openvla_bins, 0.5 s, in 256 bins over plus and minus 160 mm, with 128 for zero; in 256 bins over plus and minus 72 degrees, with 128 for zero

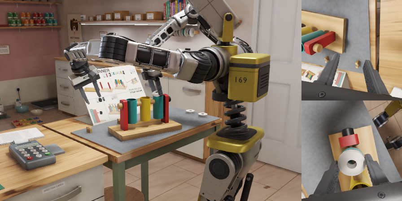R 30 -45 1623, 28 89 36, 51 18 -84, 49. L -242 -15 1403, 24 80 55, -86 44 -27, 46. Base. Camera 1390, -1 -97 -23

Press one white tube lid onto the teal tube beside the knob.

129 130 129 120 125 142 90 128 128 128 128 128 128 106 128 128 128
